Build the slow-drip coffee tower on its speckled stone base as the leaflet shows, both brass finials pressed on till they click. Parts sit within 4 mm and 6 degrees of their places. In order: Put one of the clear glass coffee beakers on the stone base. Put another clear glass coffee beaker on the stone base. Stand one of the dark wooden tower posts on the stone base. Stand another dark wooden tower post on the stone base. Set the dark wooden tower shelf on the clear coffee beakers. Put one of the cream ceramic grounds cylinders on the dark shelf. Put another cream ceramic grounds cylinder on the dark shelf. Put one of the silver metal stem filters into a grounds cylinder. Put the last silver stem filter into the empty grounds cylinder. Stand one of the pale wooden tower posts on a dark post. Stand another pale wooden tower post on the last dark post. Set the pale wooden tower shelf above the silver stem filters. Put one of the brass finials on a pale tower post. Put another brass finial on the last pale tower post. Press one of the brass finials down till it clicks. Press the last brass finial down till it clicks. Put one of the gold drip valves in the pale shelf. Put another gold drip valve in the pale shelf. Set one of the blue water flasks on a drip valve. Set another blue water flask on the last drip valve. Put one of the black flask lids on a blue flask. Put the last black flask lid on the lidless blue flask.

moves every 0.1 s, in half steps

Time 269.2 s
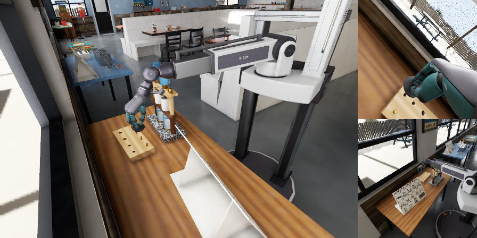C532 R447617432500600500427499432008t515536622i523560622m506559623r492528564l483531556e489566459

R494426581502504501500
R498426581
R501426580501502498500
R507428581501504498500
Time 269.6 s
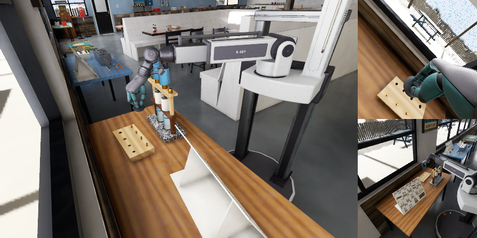C532 R447601450499600500425499433008t515536622i523560622m506559623r492528564l483531556e490553474

R511428583
R513430582500504500500
R516430581
R521432581501504498500
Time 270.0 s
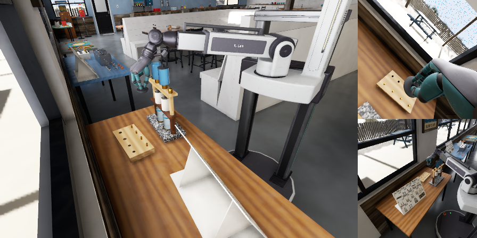C532 R451586468499600499424499435008t515536622i523560622m506559623r492528564l483531556e494540488

R522432582503504499500
R522432582
R522432582501504498500
R522432582501504498500
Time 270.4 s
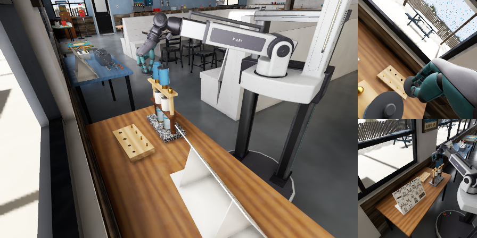C532 R457571486499600500422499438008t515536622i523560622m506559623r492528564l483531556e500528502

R522432582
R524434583501504498500
R522440582
R520470574
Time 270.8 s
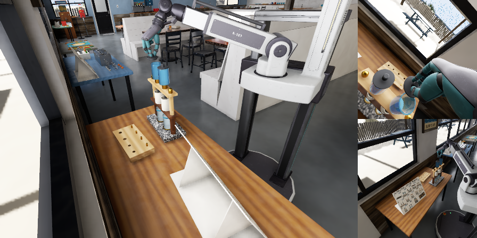C532 R462558504499600500421499439008t515536622i523560622m506559623r492528564l483531556e505516517

R517506562500502500500
R509530536
R501536512503502499500
R498524499
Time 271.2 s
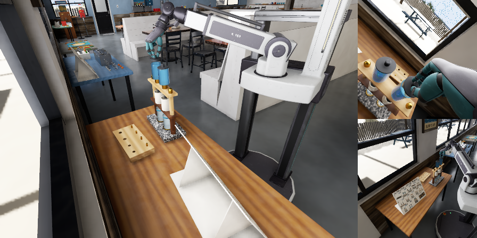C532 R464564511499600500420500440008t515536622i523560622m506559623r492528564l483531556e508520524

hold
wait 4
R498500495
hold
hold
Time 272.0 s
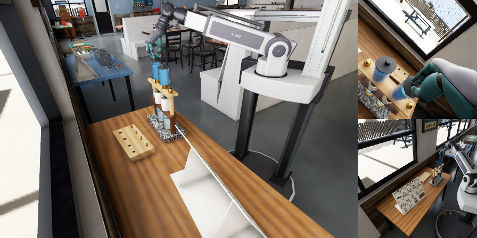C532 R464564511499600501420500440008t515536622i523560622m506559623r492528564l483531556e508521523

hold
R501504498
R501508498
R499512497
R499512497
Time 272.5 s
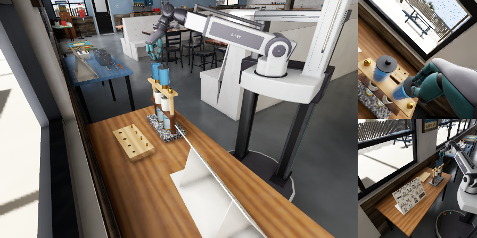C532 R464565511499600500420500440008t515536622i523560622m506559623r492528564l483531556e508522523

R499514497
R499514497
R499510497
hold
